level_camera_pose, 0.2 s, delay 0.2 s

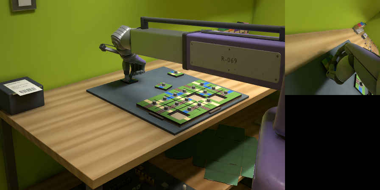R -29 504 1302, -1 100 0, 37 0 93, 0, tips 18 35 104, 19 58 104, 7 36 86, -9 32 78, -19 32 70. Camera 517, 2 40 92, 100 -4 0
R493626575499600500537500593000t500500500i500500500m500500500r500500500l500500500

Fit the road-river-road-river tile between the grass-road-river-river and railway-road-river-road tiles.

R493623575499600500537500593000t500501499i500497499m500498497r500499496l502499495
